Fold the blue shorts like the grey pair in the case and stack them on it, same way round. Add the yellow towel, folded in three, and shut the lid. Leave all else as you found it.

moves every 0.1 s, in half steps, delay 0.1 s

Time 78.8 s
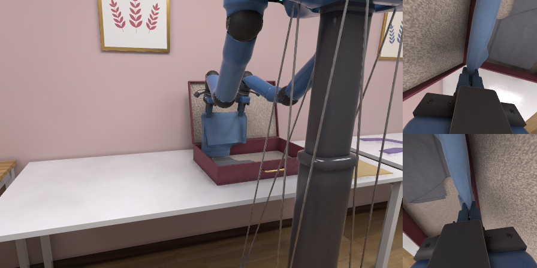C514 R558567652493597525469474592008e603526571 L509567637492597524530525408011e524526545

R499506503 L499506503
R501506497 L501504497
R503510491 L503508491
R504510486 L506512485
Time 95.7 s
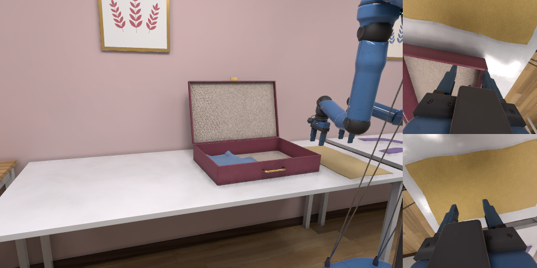C514 R712598632497600509469491595059e764551566 L664598616497600509531509405059e666551532

B500491500
B500491500
B500491500
B500492500
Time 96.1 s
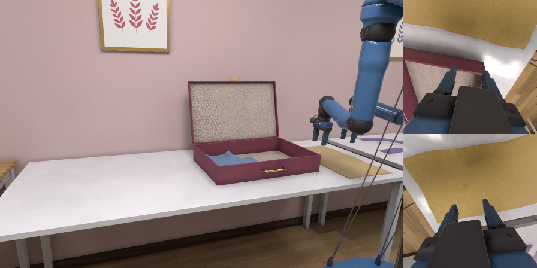C514 R716598634497600509469491595059e768551568 L668598618497600508531509405059e670551533

B500493500
B500494500
B500494500
B500495500
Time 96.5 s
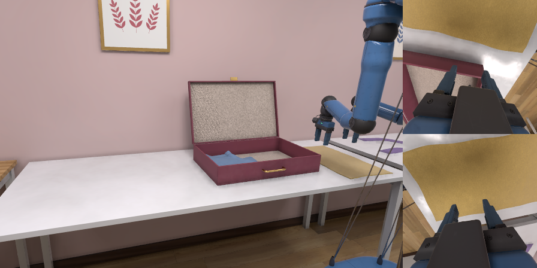C514 R720598635497600509469491595059e772551569 L671598619497600508531509405059e673551534

B500496500
B500497500
B500497500
hold
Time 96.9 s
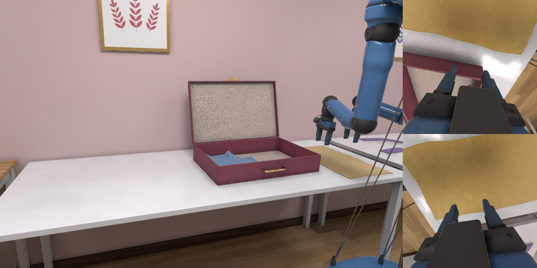C514 R721598635497600509469491595059e773551569 L673598619497600508531509405059e675551535

hold
hold
hold
hold
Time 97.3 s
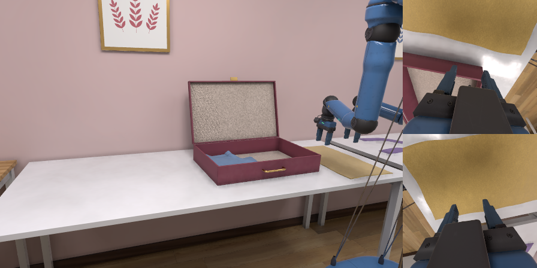C514 R722598635497600509469491595059e774551569 L673598619497600508531509405059e675551535

hold
hold
hold
hold
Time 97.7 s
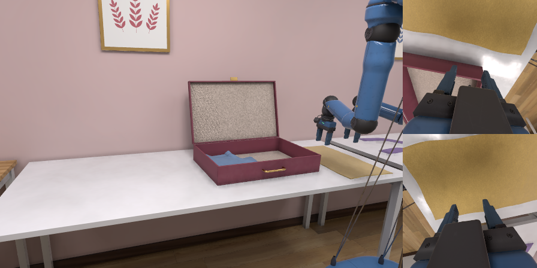C514 R722598635497600509469491595059e774551569 L673598619497600508531509405059e675551535

hold
hold
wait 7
R507502502 L504502501
R518506503498500501497 L511506501498500501497
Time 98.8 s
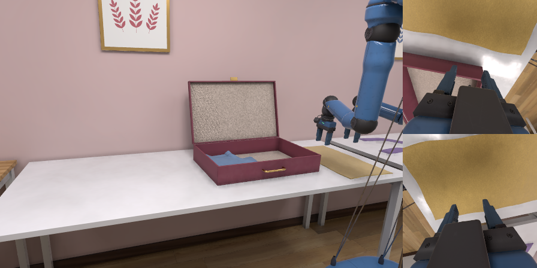C514 R722598635497600509469491595059e774551569 L673598619497600509531509405059e675551535

R532510506497500499500 L520510502497500499500
R544514511495500497500 L527516504495500497500
R551518513 L529518505495500497500
R554520512496500499497 L531518505496500499500
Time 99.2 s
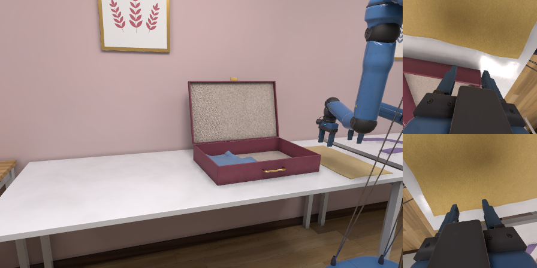C514 R729601637498600506469494595056e775551568 L678601620498600506531506405057e675551537

R554520512495500497500 L530518503496500499496
R552518512495500497500 L530518503495498497494
R550516511497498497500 L531518505
R547516510497498497497 L527516504497500497500
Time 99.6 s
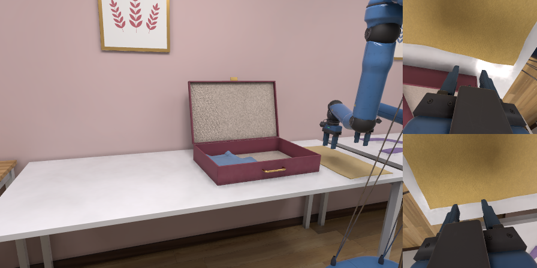C514 R741605640499600502469498595053e776551567 L685605621499600502532502405050e676551540

R536512507497500499500 L520512502
R521508506 L513508502497500499500
R509502503499500498500
hold
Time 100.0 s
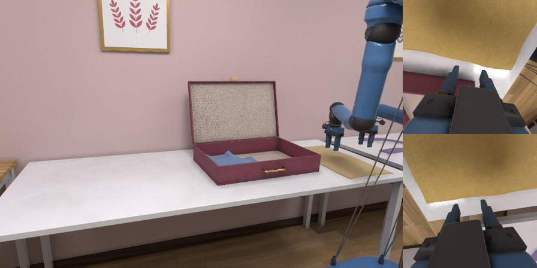C514 R748608641500600500468500595050e777551566 L689608621500600500532500405050e677550542

hold
R499500498
hold
hold
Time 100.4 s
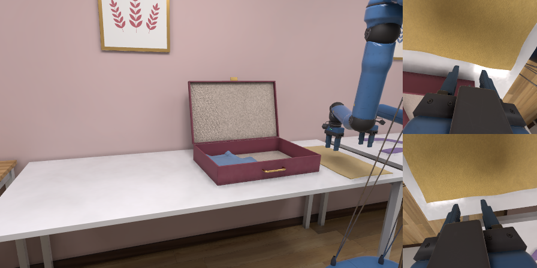C514 R748608641500600500468500595050e777551567 L688608621500600500532500405050e677550542

R500504500 L500504500
R500514500e500514500 L500514500e500514500
R500528500e500532500 L500528500e500532500
R500542500e500542500 L500542500e500542500
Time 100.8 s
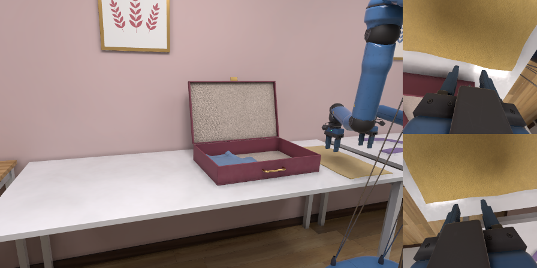C514 R748610641500600500468500595050e777552567 L689610621500600500532500405050e677551542

R500552500e500542500 L500552500e500542500
R500550500e500540500 L500550500e500540500
R500540500e500540500 L500540500e500540500
R500536500e500540500 L500538500e500540500
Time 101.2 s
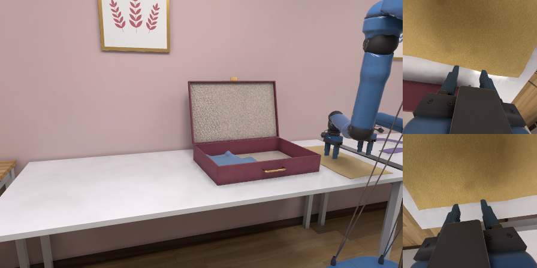C514 R748621641500600500468500595050e777561567 L689621621500600500532500405050e677561542

R500538500e500540500 L500538500e500540500
R500540500e500540500 L500538500e500540500
R500538500e500540500 L500538500e500540500
R500532500e500540500 L500532500e500540500
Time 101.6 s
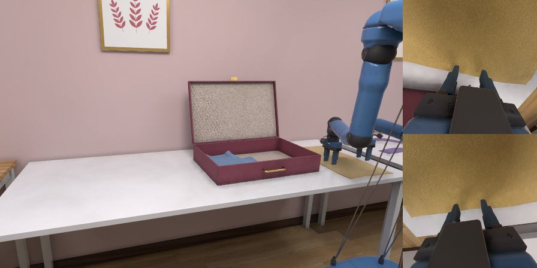C514 R748630641500600500468500595050e777570567 L689630621500600500532500405050e677570542

R500518500e500532500 L499518498e500532500
hold
L502500499
hold
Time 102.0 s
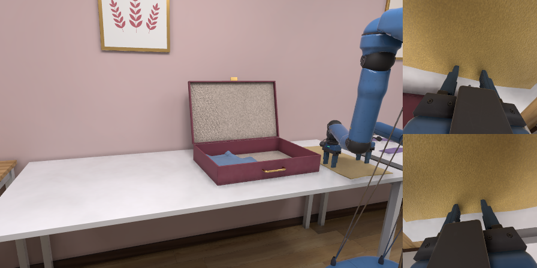C514 R748633641500600500468500595050e777577567 L688633621500600500532500405050e677576542

hold
hold
R500502500
R500504500 L500502500
R500506500 L500504500
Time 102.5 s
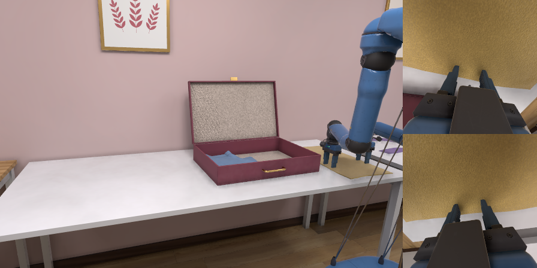C514 R748633641500600500468500595050e777577567 L689633621500600500532500405050e677576542

R500506500 L500506500
R500504500 L500506500
L500504500500500500497
R500504500 L500504500
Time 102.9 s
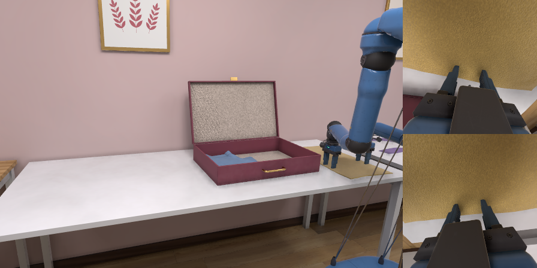C514 R748634641500600500468500595050e777577567 L689634621500600500532500405050e677576542

L500506500
L500504500500500500496
R500504500 L500504500500500500509
R500504500498500501490 L499506498500500500496
R500504500500500500490
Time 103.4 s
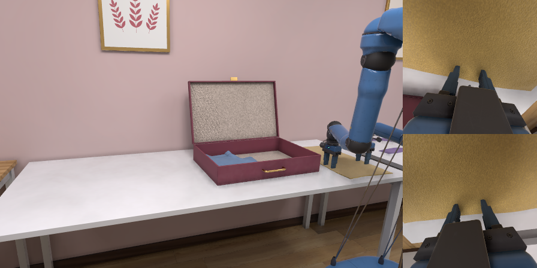C514 R748634641500600500468500595050e777577567 L689634621500600500532500405047e677576542

R500504500500500500490
R500504500500500500494
R500506500500500500504
hold
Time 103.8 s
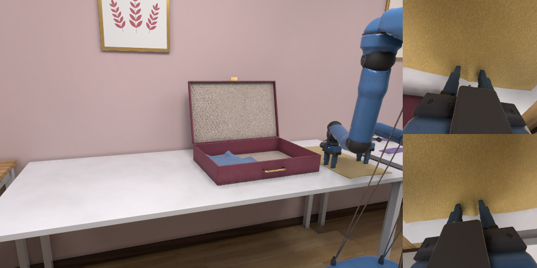C514 R748634641500600500468500595040e777577567 L689634621500600501532500405043e677576542

R500506500498500501491 L499506503498500501492
R499506503498500501490 L497504505
R500506506500500500490 L497504505500500500495
R498506507500500500494 L497506505
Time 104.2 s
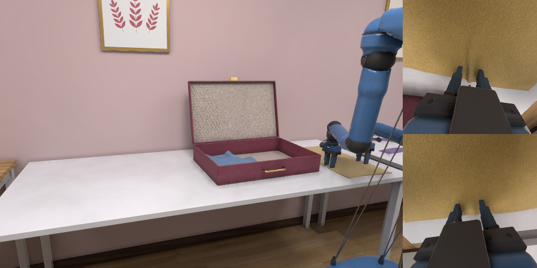C514 R748634642500600500468500595036e777577567 L689634622500600500532500405035e677576543

R498506507500500500490 L496506506500500500493
R498506507500500500490 L496506508
R498506507500500500490 L496506508498500501495
R499506509 L496506508
